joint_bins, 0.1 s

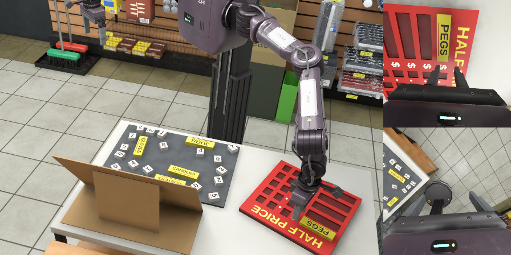R joints -39 142 53 107 -77 36 150, 462 -201 331, 0 0 -100, 0 -100 0, 110. L joints 81 84 -110 47 -67 18 -21, 298 734 64, 0 0 -100, 98 21 0, 35. Torso joints 778. Base. Camera 1156 1171 1084, -52 -59 -62, -77 63 5

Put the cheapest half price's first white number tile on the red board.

128 128 128 128 128 128 128 255 129 132 133 151 127 117 144 79 128 128 128 128
